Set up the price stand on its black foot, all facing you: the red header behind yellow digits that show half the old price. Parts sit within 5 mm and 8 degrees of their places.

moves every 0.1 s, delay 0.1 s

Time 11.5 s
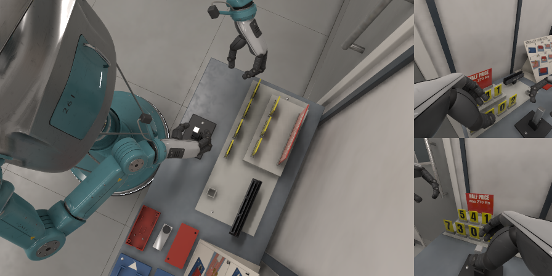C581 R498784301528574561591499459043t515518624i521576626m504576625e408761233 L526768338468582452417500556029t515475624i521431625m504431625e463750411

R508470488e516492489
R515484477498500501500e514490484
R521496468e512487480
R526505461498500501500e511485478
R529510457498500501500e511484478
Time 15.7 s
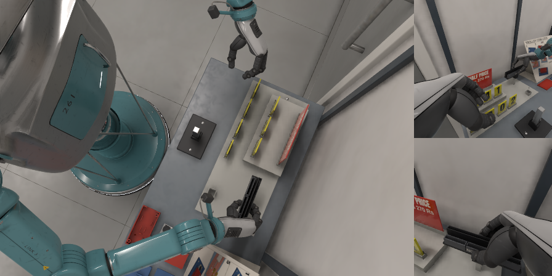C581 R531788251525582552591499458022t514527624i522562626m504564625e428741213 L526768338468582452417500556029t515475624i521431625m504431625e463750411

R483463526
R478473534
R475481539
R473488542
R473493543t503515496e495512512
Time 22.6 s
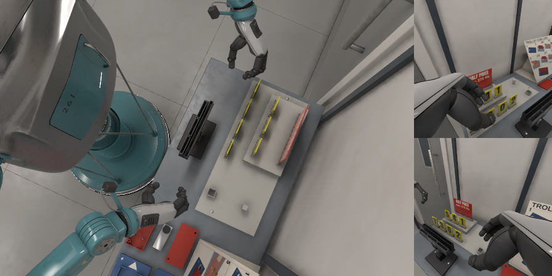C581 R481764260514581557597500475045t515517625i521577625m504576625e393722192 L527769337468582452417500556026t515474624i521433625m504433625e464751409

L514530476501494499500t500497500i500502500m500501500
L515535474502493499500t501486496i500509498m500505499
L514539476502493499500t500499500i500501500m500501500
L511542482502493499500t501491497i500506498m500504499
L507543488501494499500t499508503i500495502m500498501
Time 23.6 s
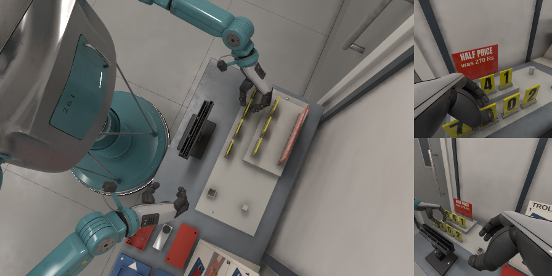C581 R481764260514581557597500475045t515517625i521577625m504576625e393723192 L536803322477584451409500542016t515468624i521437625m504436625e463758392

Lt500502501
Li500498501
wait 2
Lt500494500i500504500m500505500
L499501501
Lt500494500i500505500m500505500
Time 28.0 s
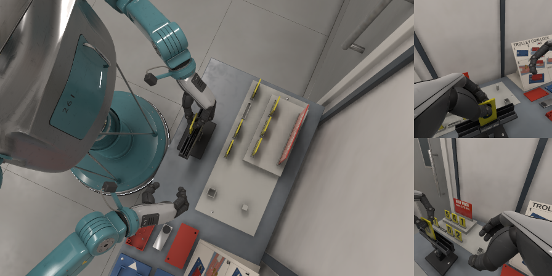C581 R481764260514581557597500475045t515517625i521577625m504576625e393722192 L496768304480584450408502540000t515459625i522445625m504445625e447764391

L499505500499504498500
L499505500
L500505500
L500506500
L500506500
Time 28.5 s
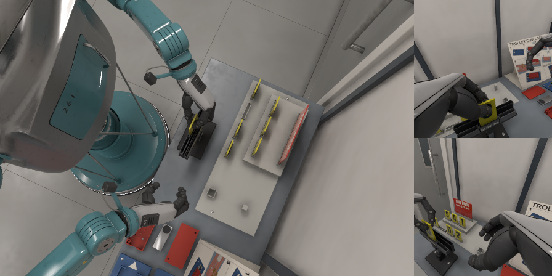C581 R481764260514581557597500475045t515517625i521577625m504576625e393722192 L496771303480584450410504543000t515459625i522445625m504445625e446763393

L500505500
L500505500
L500505500
L500506500
L500505500
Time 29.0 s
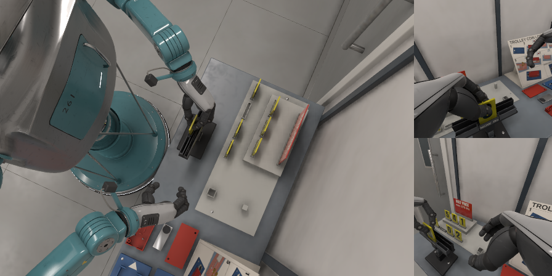C581 R481764260514581557597500475045t515517625i521577625m504576625e393722192 L496774303480584450410504543000t515459625i522445625m504445625e445763393

L500503500
L500501500
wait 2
Lt501494498i499504499m501503499
L500500500t499500500i500501500m500501500
Lt500501500i500499500m500499500
Lt500501500i500498500m499498500
Lt500502500i500497500m500497500
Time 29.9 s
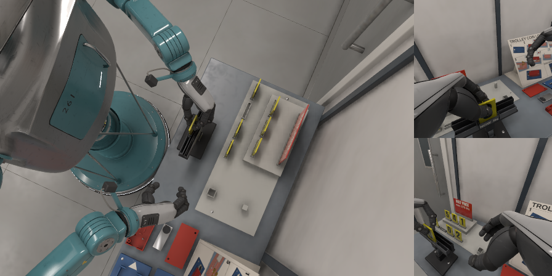C581 R481764260514581557597500475045t515517625i521577625m504576625e393722192 L496774304480584450410504543002t515461625i521443625m504444626e445763394

Lt500502500i500497500m500497500
Lt500509500i500492500m500492500
Lt500510500i500492500
Li500495500m500495500
hold
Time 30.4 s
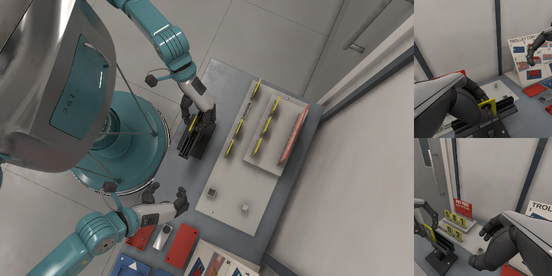C581 R481764260514581557597500475045t515517625i521577625m504576625e393722192 L496774304480584450410504543021t515471625i521434625m503435626e445763393

hold
hold
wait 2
L500491500
L501481500
L504474501
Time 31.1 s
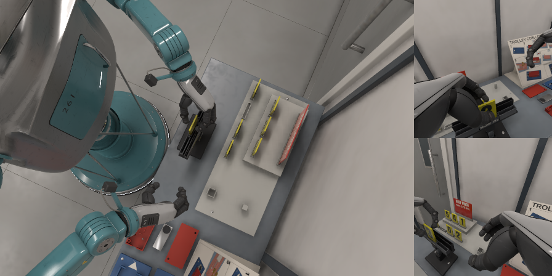C581 R481764260514581557597500475045t515517625i521577625m504576625e393722192 L496769304480584450410504543022t515472625i521434625m504435626e446763393

L508475502
L519486506
L531499510
L542509513500500501500
L549514515
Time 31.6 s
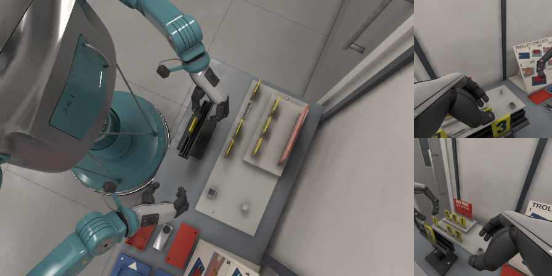C581 R481764260514581557597500475045t515517625i521577625m504576625e393722192 L508766307479584450410504543022t515472625i521434625m504435626e456760393

L552517517500499501500
L552517517499499501500
L552517517499499501500
L552517516499499501500
L552518516500499501500
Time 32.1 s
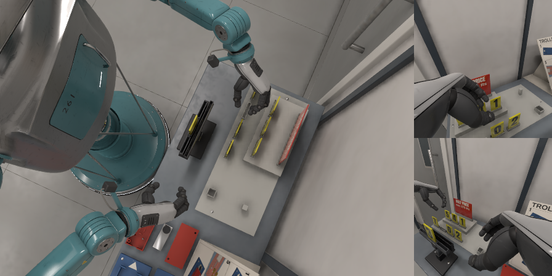C581 R481764260514581557597500475045t515517625i521577625m504576625e393722192 L535775316477583449410502543022t515472625i521434625m504435626e468754394

L550519516500499501500
L542526513
L531534510500499500500
L517537505500499500500
L507535502t500497500i500503500m501502500
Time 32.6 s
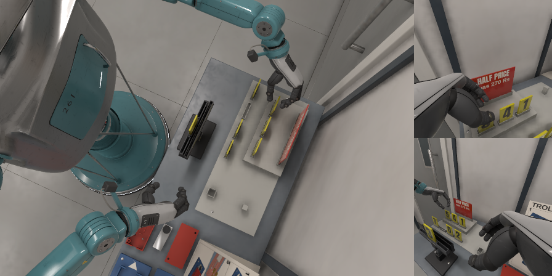C581 R481764260514581557597500475045t515517625i521577625m504576625e393722192 L554789323476582448409500542022t515472625i521434625m504435626e479749387

L502529500t500494498m501502499
L500522501t500498500m500502500
L500512500m500501500
hold
hold
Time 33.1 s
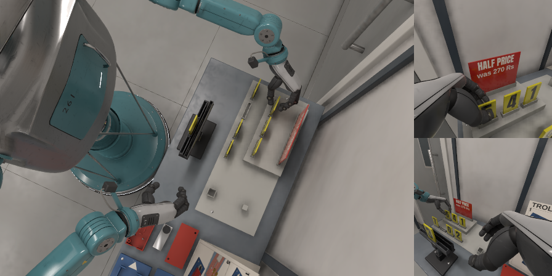C581 R481764260514581557597500475045t515517625i521577625m504576625e393722192 L555798323477582448409501542017t515470625i521437625m504437625e479749384

hold
L499500500t500493500i500505500m500505500
hold
Lt500493500i500506500m500506500
Lt500494500i500506500m500506500
Lt500494500i500506500m500506500
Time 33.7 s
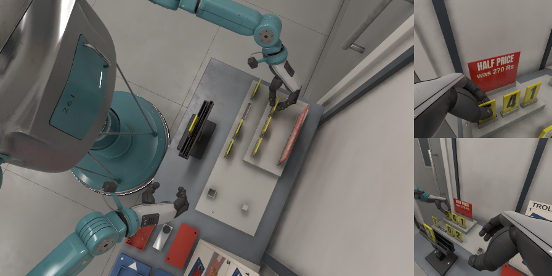C581 R481764260514581557597500475045t515517625i521577625m504576625e393722192 L555798323477582448409501542003t515462625i521444626m504444626e478749384

Lt500496499i500506499m500506499
Lt500493498i499503499m500501499
Lt501488496i499505498m500502498
Lt502484494i499507497m500502498
Lm500504498
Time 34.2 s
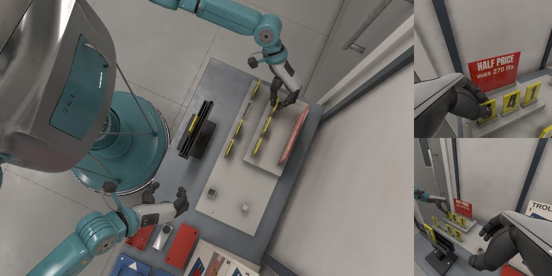C581 R481764260514581557597500475045t515517625i521577625m504576625e393722192 L555798323477582448409501542000t515460625i521445626m504445626e478749384

Lt501487495
L500501500i499508496
hold
hold
hold
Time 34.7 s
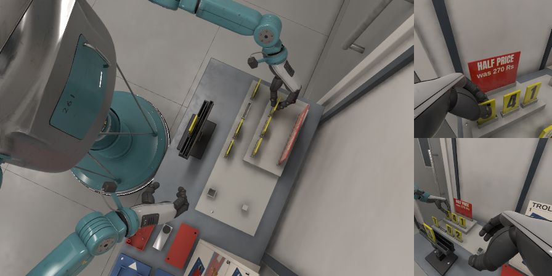C581 R481764260514581557597500475045t515517625i521577625m504576625e393722192 L555799323477582448409501541000t515459624i521445625m504445626e479749384

hold
L499492500
L499481500
L498467499
L496456497
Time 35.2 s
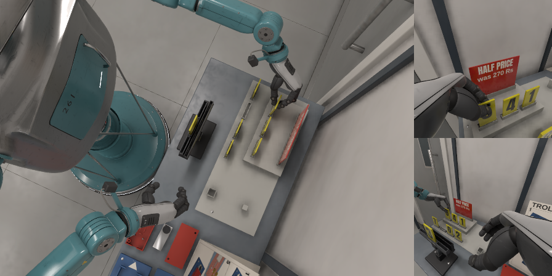C581 R481764260514581557597500475045t515517625i521577625m504576625e393722192 L554791322477582448409501541000t515459624i521445625m504445626e478749387

L490452493
L483453489
L475459484
L469466480499499500500
L464475476e487511495
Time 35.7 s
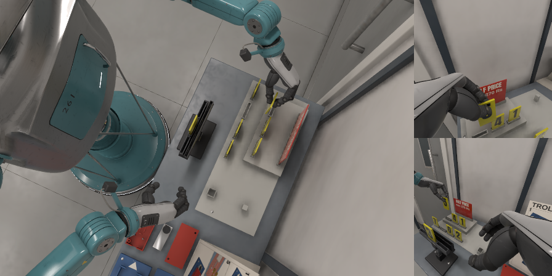C581 R481764260514581557597500475045t515517625i521577625m504576625e393722192 L544769316478582448409501541000t515459624i521445625m504445626e476750391

L460482473
L457489471
L456495471500500500500
L456499472
L455500471499500500500
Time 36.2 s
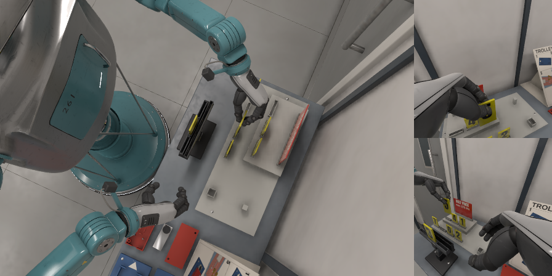C581 R481764260514581557597500475045t515517625i521577625m504576625e393722192 L522763301479582448408501540000t515459624i521445625m504445626e467757385

L455500471
L456500473500500500500e487507491
L456500479t501488496m501505497e488506497
L457501488500500500500e482508499
L463502499e478508504
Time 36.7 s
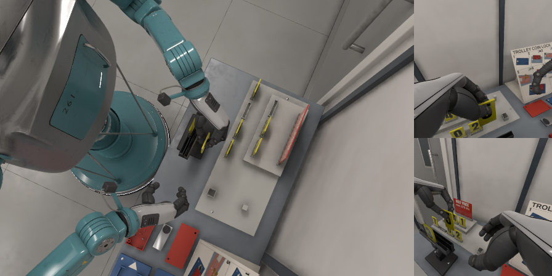C581 R481764260514581557597501475045t515517625i521577625m504576625e393723192 L499763289479582447408502539000t515459625i521445625m504445625e458762381

L471504507e480506510
L482509507500500500500e484504512
L491512504e489503509
L497509501e494501505
Le498501502
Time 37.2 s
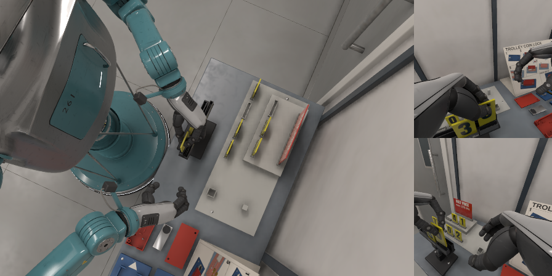C581 R481764260514581557597500475045t515517625i521577625m504576625e393723192 L490767291480582447408502539000t515460625i521445625m505445625e450764385

hold
hold
hold
L500501500
L499503500501502500500
L499505500501503499500
